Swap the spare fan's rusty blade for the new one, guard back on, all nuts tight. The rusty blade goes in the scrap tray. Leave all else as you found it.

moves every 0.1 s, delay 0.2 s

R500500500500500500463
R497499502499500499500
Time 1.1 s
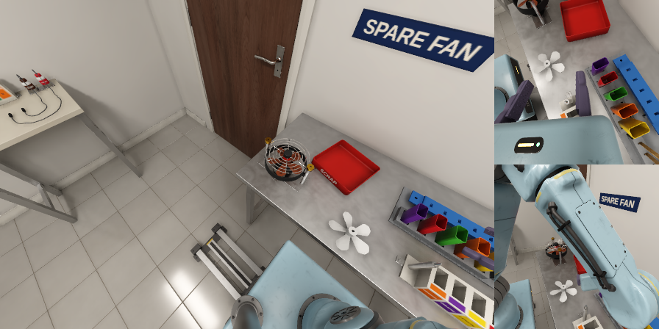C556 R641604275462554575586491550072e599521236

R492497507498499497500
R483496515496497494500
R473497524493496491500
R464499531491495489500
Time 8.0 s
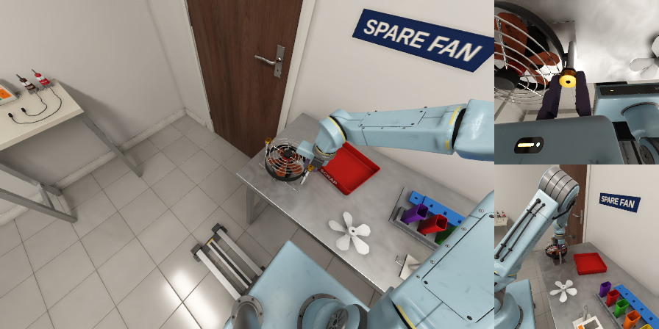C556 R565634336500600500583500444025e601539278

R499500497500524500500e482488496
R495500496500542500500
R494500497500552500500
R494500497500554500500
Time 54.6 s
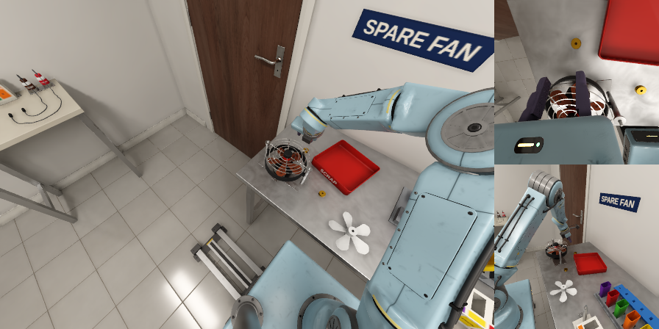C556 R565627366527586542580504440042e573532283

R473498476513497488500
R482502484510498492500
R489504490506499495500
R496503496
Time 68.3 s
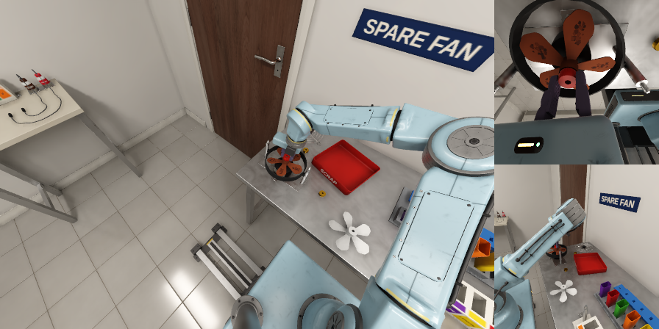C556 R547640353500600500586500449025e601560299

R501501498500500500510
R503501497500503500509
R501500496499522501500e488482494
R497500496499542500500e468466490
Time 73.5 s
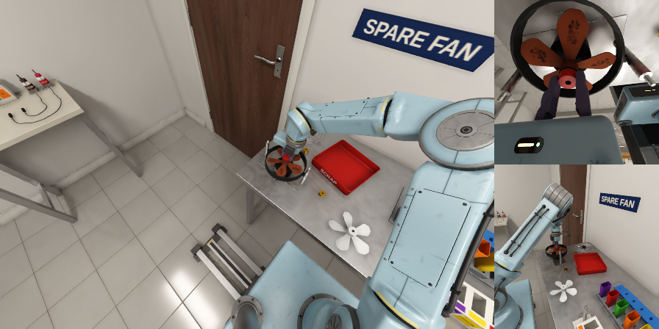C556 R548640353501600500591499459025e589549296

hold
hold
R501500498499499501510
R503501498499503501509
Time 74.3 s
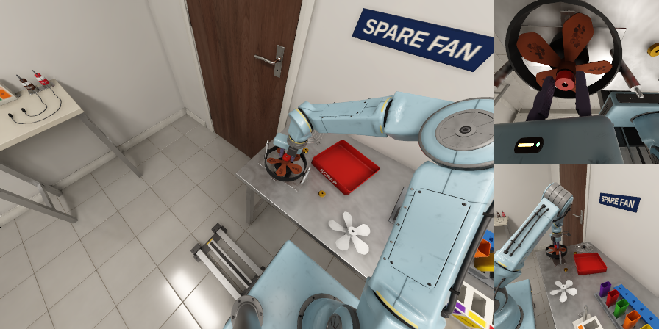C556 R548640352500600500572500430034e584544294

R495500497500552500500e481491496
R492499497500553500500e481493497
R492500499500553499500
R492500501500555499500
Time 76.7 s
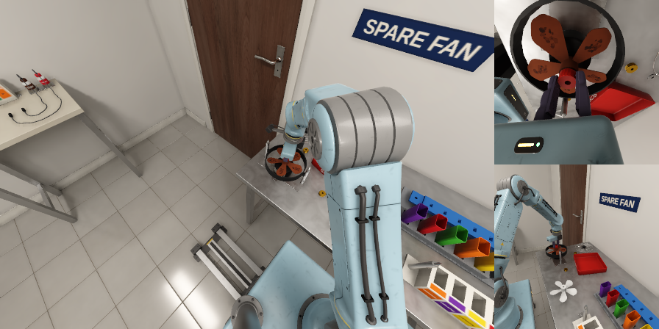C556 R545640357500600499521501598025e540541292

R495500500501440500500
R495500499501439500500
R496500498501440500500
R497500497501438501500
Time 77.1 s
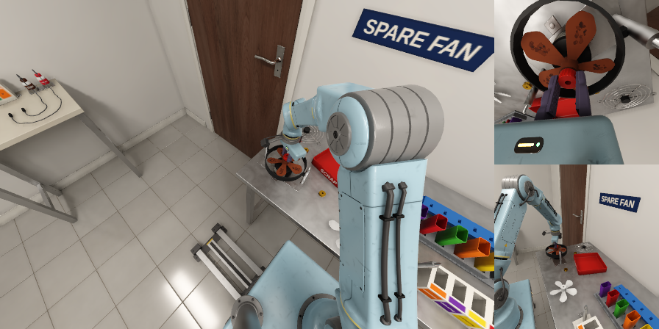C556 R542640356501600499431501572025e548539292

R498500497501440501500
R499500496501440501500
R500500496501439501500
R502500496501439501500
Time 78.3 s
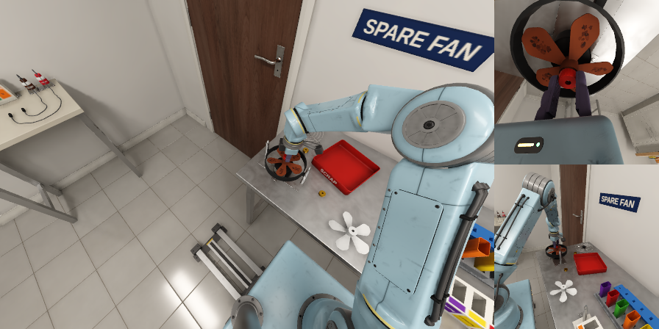C556 R545640351501600500523500403025e573540292

R504500504500445501500
R503500505500446501500
R502500505500446501500
R501500505500452501500e528518508
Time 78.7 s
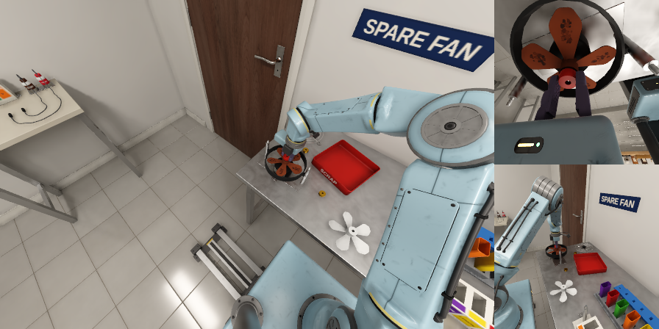C556 R547640353501600500586499449025e581544294

R501500503500472501500e524516506
R500500501500490501500
hold
hold
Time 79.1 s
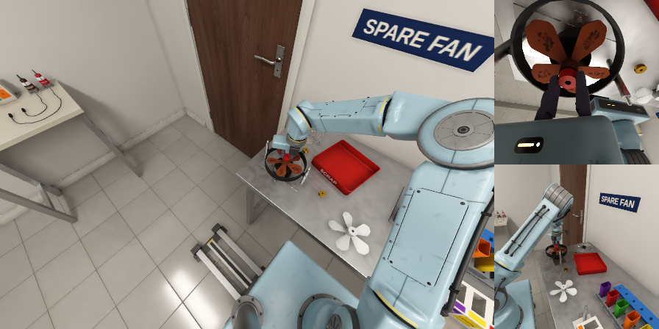C556 R548640354501600500598499482025e588549296

R502500499500500501510
R503500499500503501509
R502500497499521501500e483486494
R498500495500541500500
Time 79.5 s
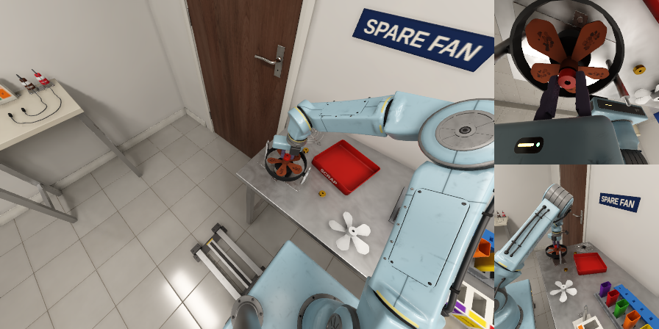C556 R548640353500600500597500477034e589549295

R495498494500551499500e475483492
R497500495500551500500e480489494
R495500496500551500500
R493500496500552500500
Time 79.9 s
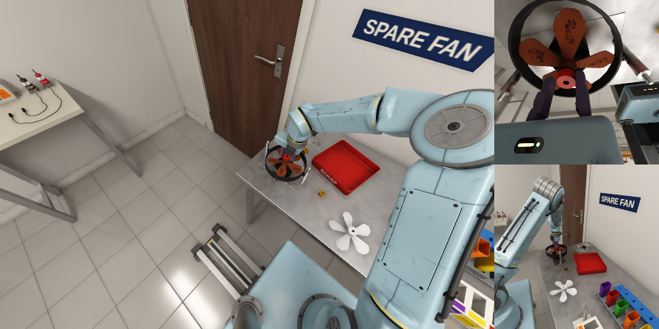C556 R547640351500600500555500416034e578542292

R492500498500554500500
R492500500500555500500
R492500502500556500500
R493500503499556500500
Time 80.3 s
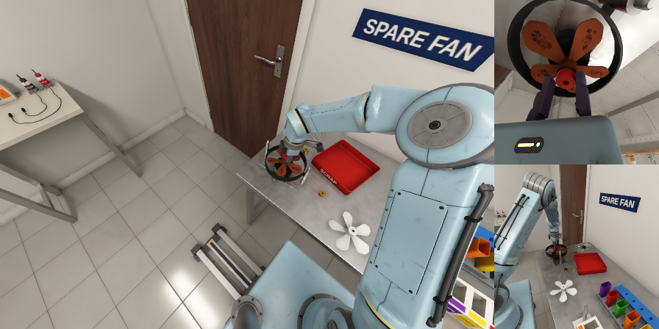C556 R544640351500600500476500403034e570539291

R493500504499556500500
R494500506500558500500
R495500507500559500500
R497500508499558500500
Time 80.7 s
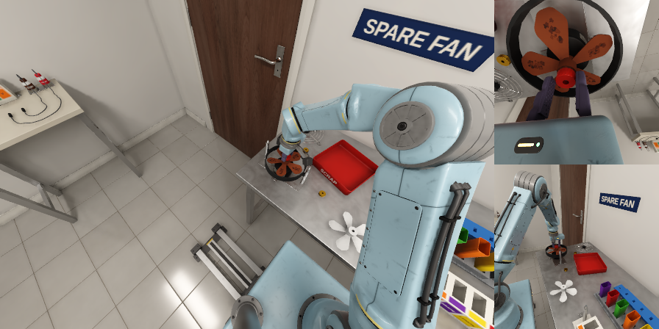C556 R541640352500600500416500446034e560538291

R499500509499559500500
R501500508499558500500
R503500508500559500500
R505500507500559500500
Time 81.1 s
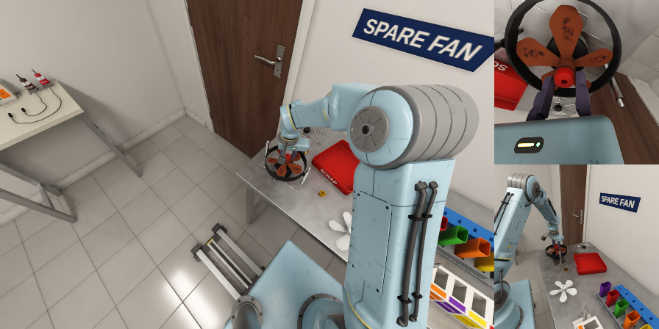C556 R541640356500600500409500541034e552539292

R506500506499559500500
R507500504499558500500
R507500503500556500500
R506500501500547500500
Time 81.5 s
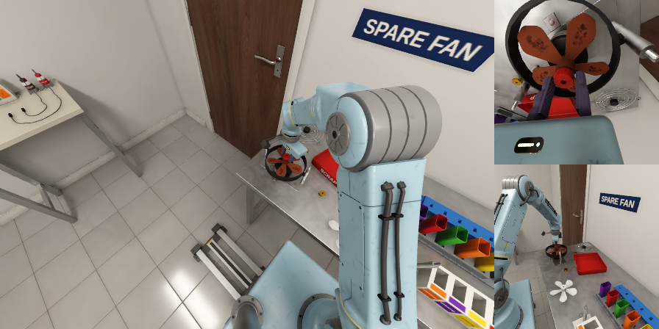C556 R543640358500600500465500594034e544540292

R505500500500535500466
R503500498500518500500
R500500496500501500500
R497500499500476500500
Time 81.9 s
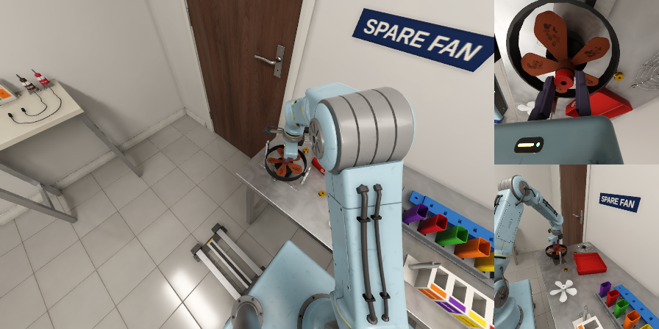C556 R545640358500600500518500598028e540541292

R495500501500453500500
R494499500501442500500
R495499499501439500500
R495499498501438500500
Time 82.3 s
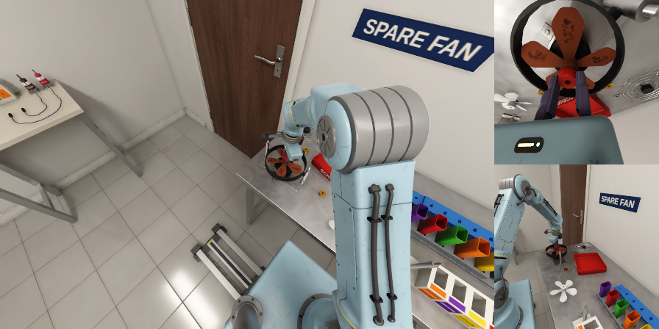C556 R543640357500600499463501593025e544540292

R496499497501440500500
R498499496501440501500
R499499496501439501500
R500499496501440501500
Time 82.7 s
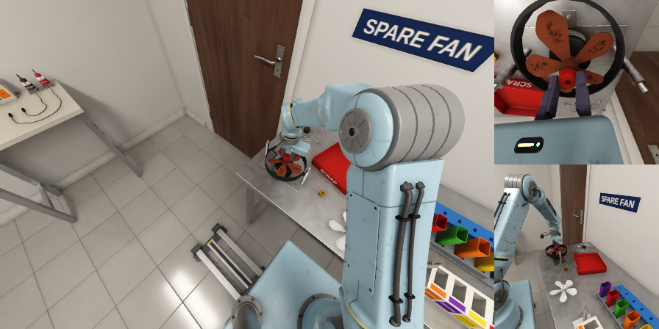C556 R542640355500600499404501529025e553538292

R501498496501439501500
R503498496501438501500
R504498497501439501500
R505498498501440501500
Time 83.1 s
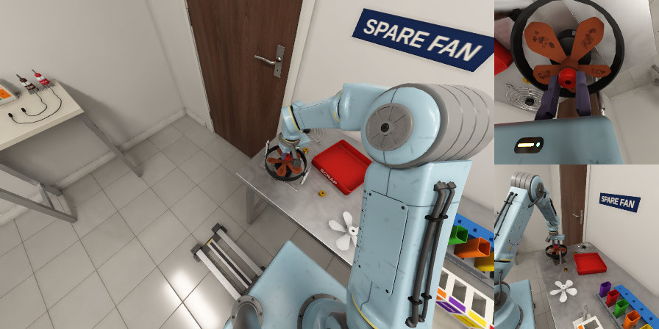C556 R542639352501600499417500444025e561538291

R505498499501442501500
R505498500501442501500
R506498501501441501500
R505498503501442501500
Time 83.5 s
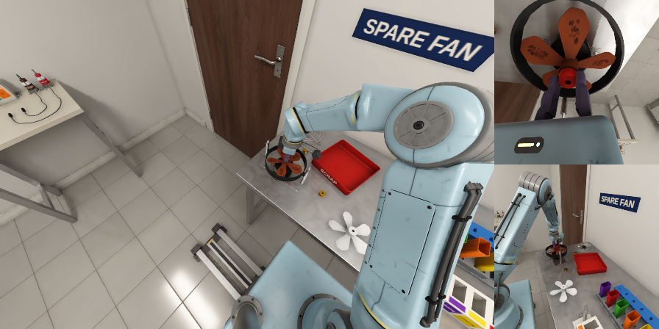C556 R545639351501600499499499400025e570539292

R505497503501444501500
R504497504501444501500
R504497505500444501500
R503497506500446501500
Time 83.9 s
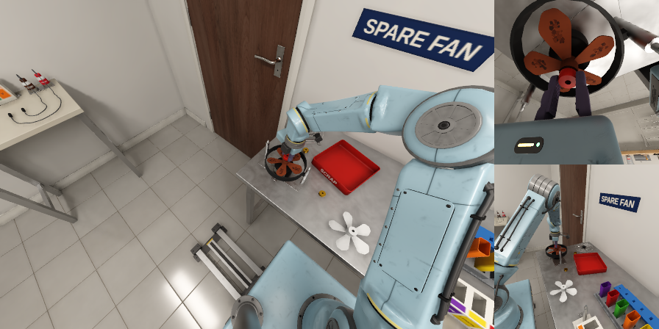C556 R547639352501600500573499432025e578542293

R501497506500447502500e522512505
R501497505500454502500e529519507
R501498503500473501500e523515505
hold
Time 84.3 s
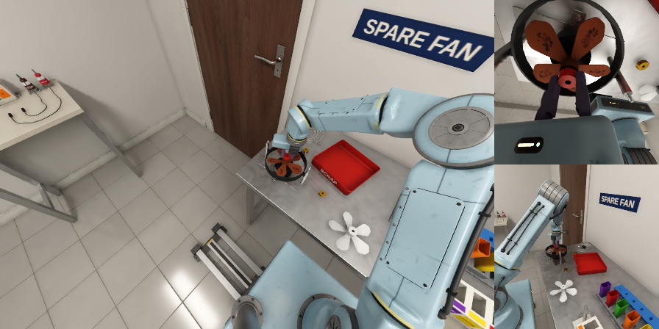C556 R548639354500600500600500491025e588548296

hold
R500500500500500500500
hold
hold
R500497500
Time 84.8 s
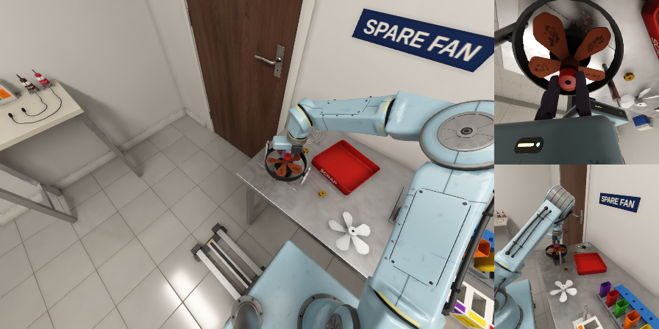C556 R548639354500600500600500500025e590550296

R500492500
R500485500
R501481504500502500500
R506486523500510500500
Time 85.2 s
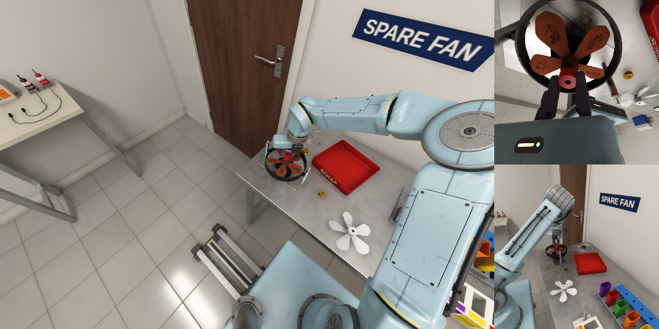C556 R548635354500600500600500500025e590548295

R511496543500518500500
R514510552500521500500
R514522550500521500500
R512533545500521500500
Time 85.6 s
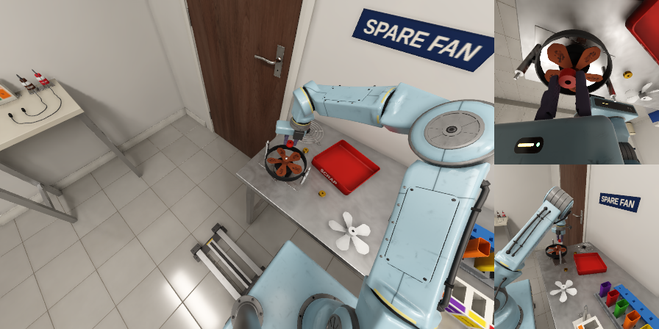C556 R552633370500600500597500477025e586554301

R510541540501521499500
R508545531501520499500
R505545521501517500500
R503539512500512500500
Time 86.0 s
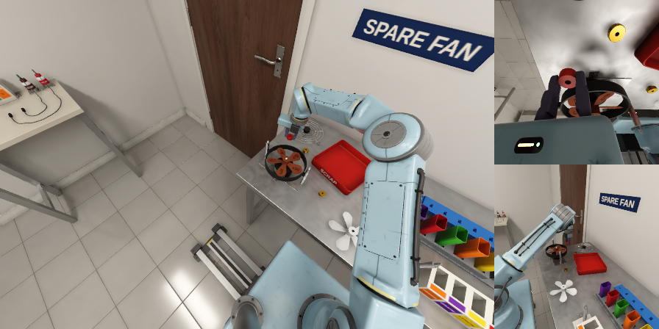C556 R557649387500600500586500448025e581572314

R501530506500507500500e500522508
R500517502e503513504
R501508500501501500500
R500503500
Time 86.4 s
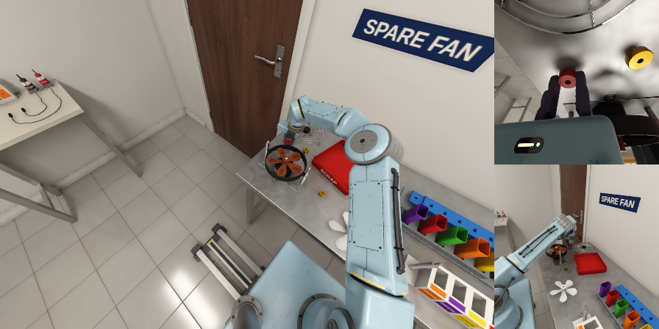C556 R557662390500600500578500438025e581582318

hold
hold
R500502500500500500512
hold
hold
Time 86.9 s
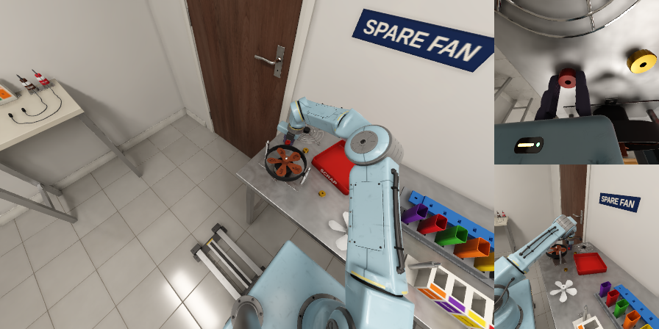C556 R558663390500600500578500438027e581582318

hold
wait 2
R501497499
R502493498
R502482498
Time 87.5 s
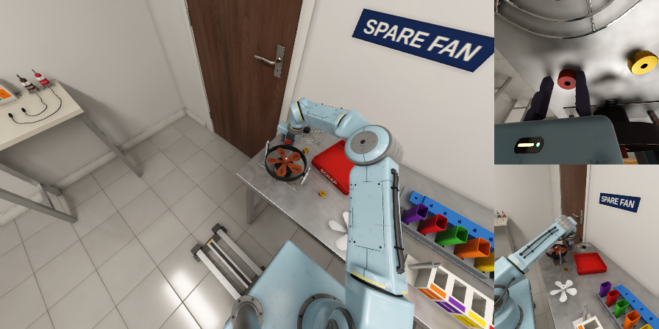C556 R558663390500600500578500438037e581582318

R500472498501500499505
R498466493507499494500
R497464486514498490500
R496465479518498488500
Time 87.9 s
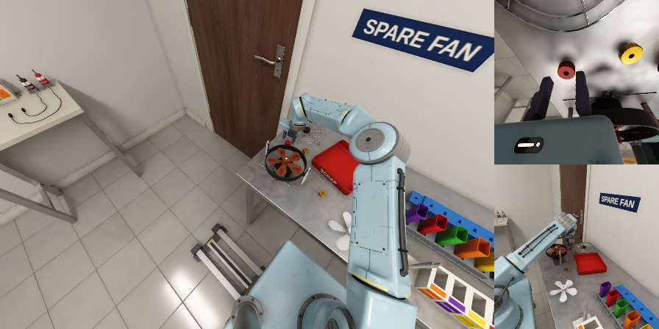C556 R558654389502600502578500438042e581573314

R495470473518498488500
R492473469517498488500e484450465
R492479466517498487500e475454465
R491484462517498487500e465458465
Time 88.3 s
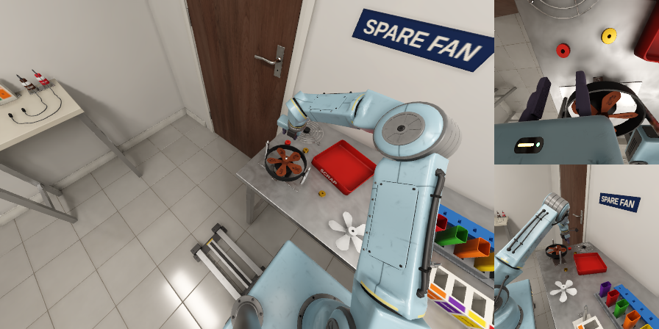C556 R556640380518594528581502441042e577549300

R490489460517498488500e463465468
R492496461516499488500
R492500464515499488500
R493503474511499491500
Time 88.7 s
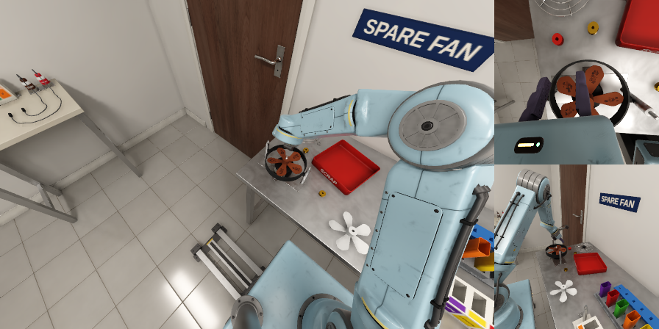C556 R552633363533579552583502444042e562534286

R496504485508500494500
R499503493
R499501498501500499500
hold
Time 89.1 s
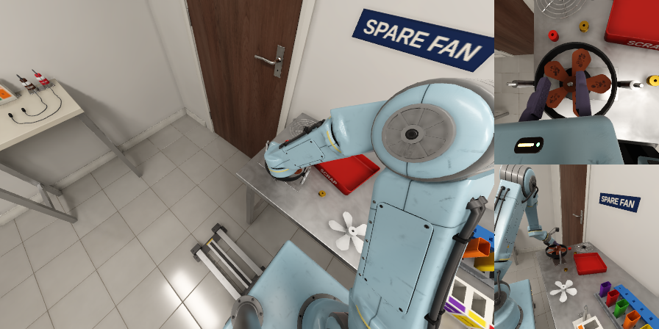C556 R549634353541566563584500446042e555533285

hold
hold
hold
R500506500
R500511500
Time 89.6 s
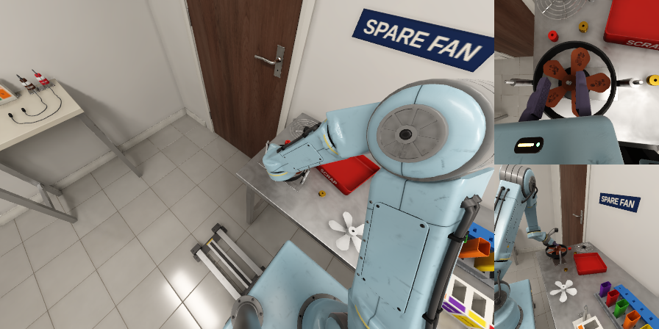C556 R549634353541565564584500446042e555533285

R499516500
R499518500
R498514501
R497508502
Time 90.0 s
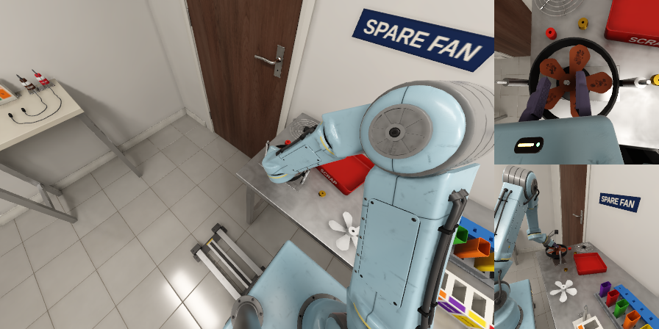C556 R549640353541566564584500446042e555537290

R498503501
hold
hold
R500501500500500500460
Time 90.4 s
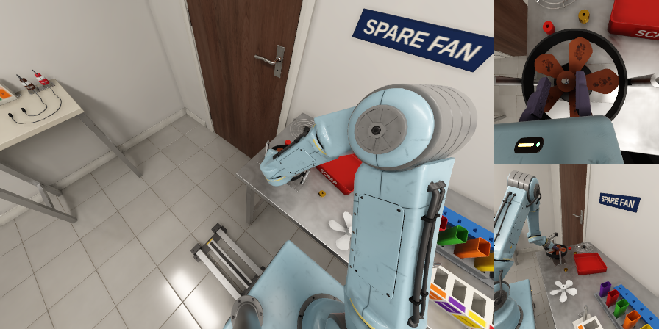C556 R548643353541565564584500446042e554538291

R500501500500500500460
R500500500500500500460
R500499500500500500464
hold
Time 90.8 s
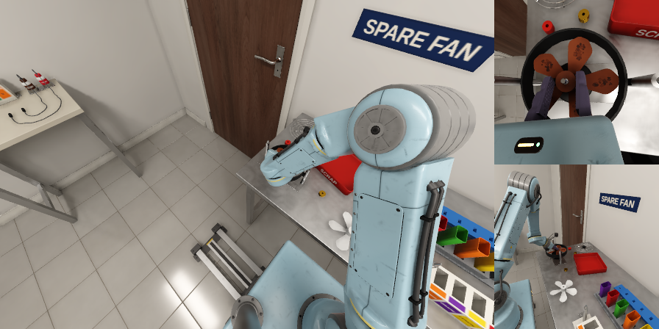C556 R548643353541565564584500446029e554538291

hold
hold
hold
R500497500
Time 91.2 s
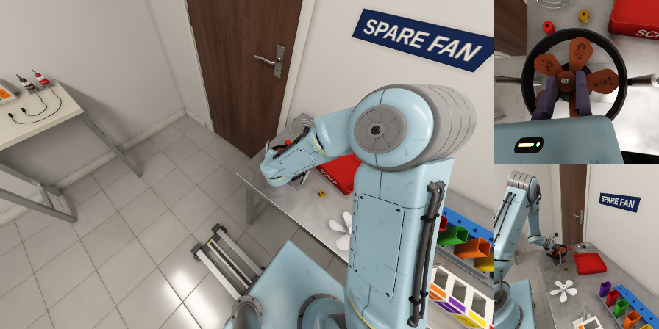C556 R548643353541566564584500446028e554538291

R500493500
R500485500
R500476500
R500468500
R503464500
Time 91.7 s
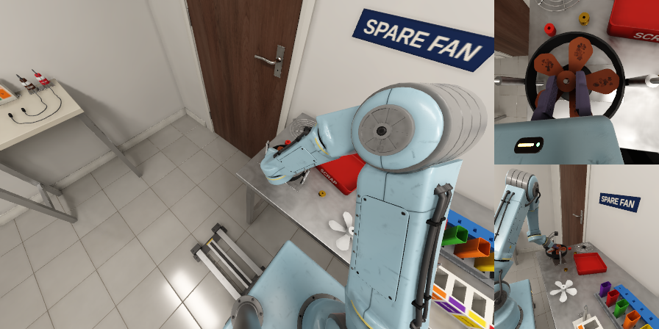C556 R548637353541565564584500446028e554534287

R520467500500502500500
R539474500500504500500
R552486501500505500500
R556495501500505500500
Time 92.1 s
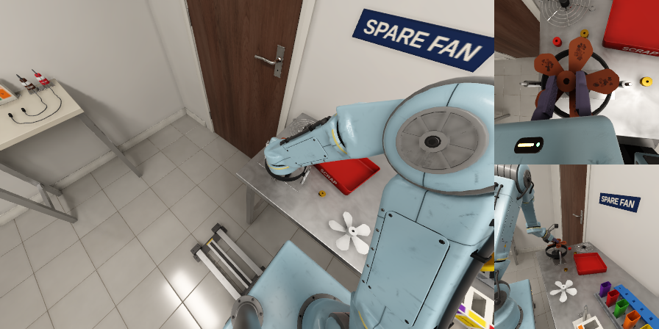C556 R554624354542565563583500444028e559526276

R559502501500505500500
R558507501500505500500
R558512501500505500500
R556516501500506500500
